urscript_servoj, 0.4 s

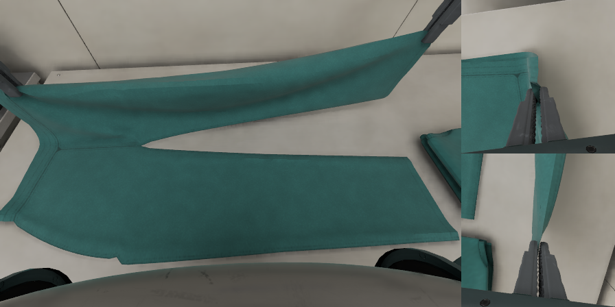R joints 129 61 -116 89 -73 97 -66, 587 -485 239, 4 0 -100, 100 3 4, 4. L joints 132 69 -121 107 104 -93 126, 523 469 178, 4 0 -100, 100 3 4, 8. Torso joints 581. Base. Head -3 57. Camera 124 -3 492, 54 -3 -84, -5 -100 0
servoj([2.2562, 1.0634, -2.0187, 1.5544, -1.2756, 1.6969, -1.1592]) # right
rq_move(248) # right
servoj([2.3047, 1.2066, -2.1141, 1.8602, 1.8200, -1.6154, 2.1961]) # left
rq_move(240) # left
set_torso([0.581])
set_base([0.000, 0.000, 0.0000])
set_head([-0.0492, 0.9992])

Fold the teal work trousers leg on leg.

servoj([2.3931, 1.2177, -2.0089, 1.7863, -1.2882, 1.7491, -1.0588]) # right
rq_move(253) # right
servoj([2.3844, 1.3407, -2.0814, 2.0404, 1.7780, -1.6615, 2.2713]) # left
set_base([0.000, 0.000, -0.0001])
set_head([-0.0521, 0.9987])
